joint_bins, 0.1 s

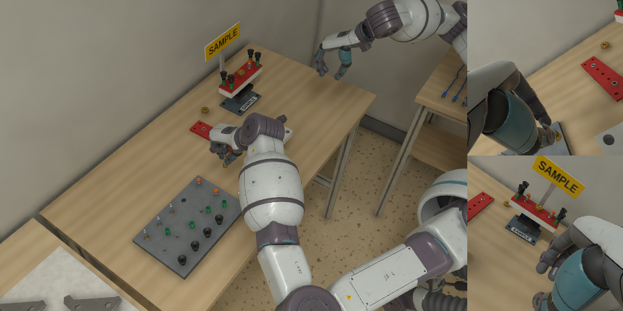R joints 134 38 -69 118 72 -97 67, 678 -36 240, 0 0 -100, 99 15 0, 28, tips 21 34 153, 34 82 155, 9 82 154. L joints -34 101 84 119 68 -72 51, 710 417 157, 10 1 -99, -98 -14 -10, 0, tips 21 -47 153, 24 -71 154, 9 -55 79. Torso joints 284. Camera 92 997 1123, 47 -47 -75, -71 -71 0

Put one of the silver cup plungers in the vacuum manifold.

128 128 128 128 128 128 128 61 128 128 128 128 128 128 128 128 128 132 132 128 134 129 122 136 0 128 128 128 128 128 128 128 128 128 128
